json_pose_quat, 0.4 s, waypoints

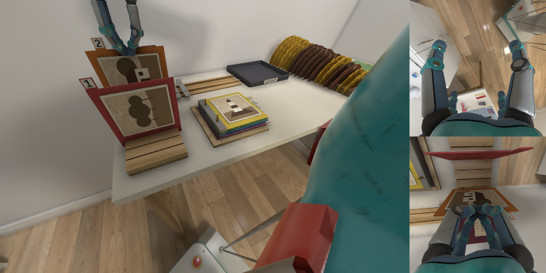R 480 -176 168, 4 10 -99, 93 35 7, 1, tips 0 -8 123, 7 0 122, 0 7 123, -7 0 123. L 344 468 346, 0 1 -100, 0 -100 -1, 126, tips 0 73 123, 73 0 123, 0 -73 123, -73 0 123. Base. Head -45 46. Camera 133 -56 248, 49 -49 -72, -71 -71 0
{"right": {"position": [0.480, -0.176, 0.168], "rotation": [0.011, -0.566, -0.823, -0.052], "gripper": 0.001, "thumb": [0.000, -0.008, 0.123], "index": [0.007, 0.000, 0.122], "middle": [0.000, 0.007, 0.123], "ring": [-0.007, 0.000, 0.123]}, "left": {"position": [0.344, 0.468, 0.346], "rotation": [0.004, -1.000, -0.001, 0.002], "gripper": 0.126, "thumb": [0.000, 0.073, 0.123], "index": [0.073, 0.000, 0.123], "middle": [0.000, -0.073, 0.123], "ring": [-0.073, 0.000, 0.123]}, "base": [0.000, 0.000, 0.000], "head": [-0.786, 0.801]}

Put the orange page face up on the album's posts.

{"right": {"position": [0.461, -0.224, 0.216], "rotation": [0.115, -0.651, -0.737, -0.139], "gripper": 0.000, "thumb": [0.000, 0.020, 0.097], "index": [-0.031, 0.000, 0.083], "middle": [0.000, -0.033, 0.081], "ring": [0.032, 0.000, 0.082]}, "left": {"position": [0.344, 0.467, 0.347], "rotation": [0.004, -1.000, -0.001, 0.001]}, "head": [-0.784, 0.801]}
